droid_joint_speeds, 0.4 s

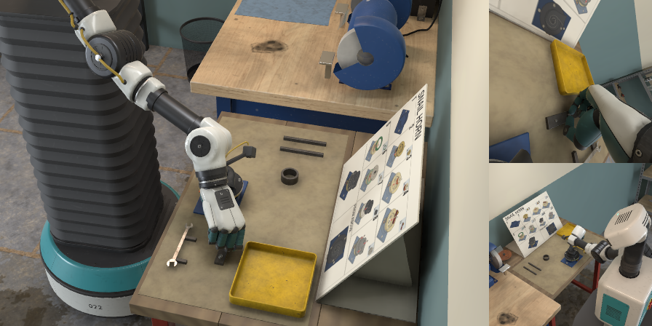R joints 40 25 28 -14 -46 39, 522 -590 7, -15 -14 -98, 67 -74 0, 0, tips 17 36 106, 19 55 108, 7 43 72, -10 40 65, -21 39 58. Torso joints 450. Base. Camera 726 -1465 1010, -14 75 -65, 98 18 0

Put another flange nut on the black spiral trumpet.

[-0.04, 0.01, 0.10, 0.04, -0.07, -0.03, 1.00, 0.000, 0.004, 0.000, 0.002, -0.007, -0.002, 0.000, 0.000, -0.006, 0.000, 0.000, -0.007, -0.001, -0.001, -0.007, 0.000, 0.000, 0.000, 0.000]
